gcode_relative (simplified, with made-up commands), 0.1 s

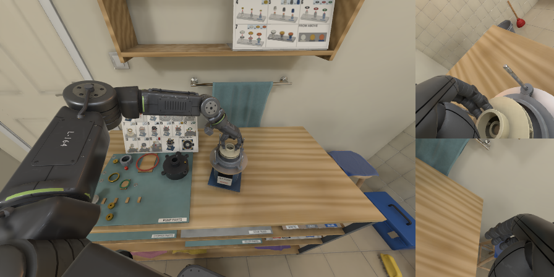R 418 -385 383, 0 0 -100, 100 0 0, 81, tips 13 -10 103, 18 89 104, 3 90 105, -11 90 102, -24 88 86. L 538 62 207, 0 3 -100, -29 96 3, 33, tips 14 -17 104, 20 -63 105, 5 -62 105, -8 -35 48, -18 -35 43. Base. Head 18 42. Camera 132 25 610, 71 23 -67, 31 -95 0

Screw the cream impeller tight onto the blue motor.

T2 G91 G1 X-0.3 Y-0.2 Z0.1 A-0.4 B-0.3 C-11.2 S17.7
T2 M100 (thumb) -0.9 3.4 1.2
T2 M100 (index) 0.3 -1.3 0.2
T2 M100 (middle) 0.0 -1.1 0.1
